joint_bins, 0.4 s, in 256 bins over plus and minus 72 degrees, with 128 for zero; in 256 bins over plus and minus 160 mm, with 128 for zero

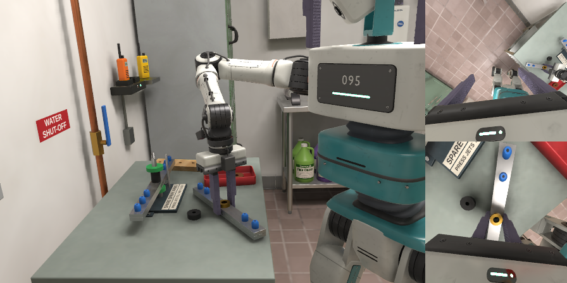R joints 105 57 -122 127 85 -70 -21, 350 -237 20, 0 0 -100, -100 1 0, 35. L joints 156 31 -119 79 141 -111 60, 382 205 455, 0 -1 -100, 29 -96 0, 128. Torso joints 362. Base. Camera 787 524 459, -46 -85 -27, -87 49 -6

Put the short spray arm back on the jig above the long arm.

141 137 135 126 144 114 125 1 128 128 128 129 128 129 128 255 130 128 128 128
